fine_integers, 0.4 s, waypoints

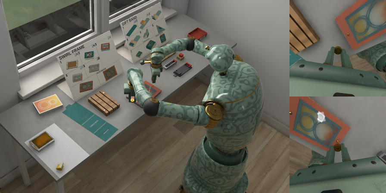R 575 -65 75, 0 0 -100, 53 -85 0, 20. L 618 160 70, 0 -1 -100, -87 -49 0, 22. Base. Camera 92 1467 1542, 23 -66 -71, -91 -41 9
57526,-6545,7464,30169,8627,-58,2047,61794,16028,6982,27055,-15817,115,2151,0,0,0

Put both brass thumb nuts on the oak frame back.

57539,-6559,7469,30169,8641,-63,1152,61808,14895,7222,29154,-11518,108,1226,18,-26,2
